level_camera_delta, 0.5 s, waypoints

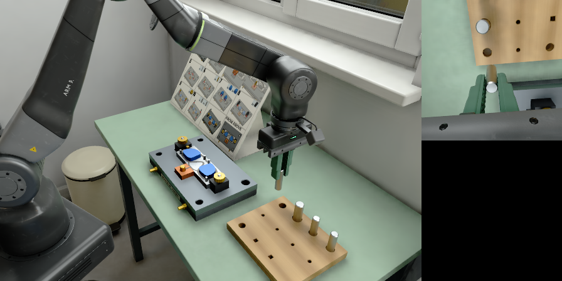R 158 503 622, 1 100 0, -85 1 -52, 15. Camera 611, 0 56 83, 100 0 0

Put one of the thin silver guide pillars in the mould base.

R342488596500500500485
